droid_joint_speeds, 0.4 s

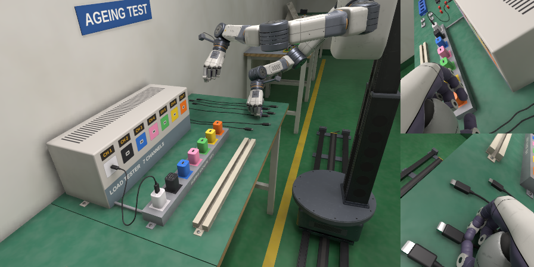R joints 39 2 -65 74 60 -61 -32, 426 159 -5, -12 1 -99, 4 100 0, 0, tips 18 38 105, 19 52 107, 6 44 65, -10 41 58, -22 40 52. L joints 85 35 -91 81 54 -105 130, 642 286 215, 12 -1 -99, -10 -100 0, 10, tips 18 -29 106, 18 -65 108, 6 -43 74, -10 -41 66, -22 -39 59. Torso joints 757. Base. Camera 265 1409 608, 32 -81 -49, -94 -33 -7

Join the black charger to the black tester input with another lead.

[0.00, 0.06, 0.01, 0.30, -0.11, -0.11, 0.30, 1.00, 0.000, 0.003, -0.001, 0.000, -0.003, -0.004, 0.000, 0.003, -0.001, 0.000, 0.002, -0.003, 0.000, 0.000, 0.000, -0.14, -0.26, 0.00, -0.14, -0.06, 0.00, 0.18, 0.90, 0.000, 0.000, 0.000, 0.000, 0.000, 0.000, 0.000, 0.000, 0.000, 0.000, 0.000, 0.000, 0.000, 0.000, 0.000, 0.000, 0.000, 0.000, 0.000]
